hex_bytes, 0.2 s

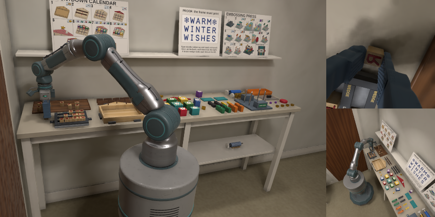R -561 587 1202, 0 100 0, -38 0 93, 23. Base. Camera 609, 3 38 92, 100 -9 0

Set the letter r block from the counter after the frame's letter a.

802800760800800800C9D800800800
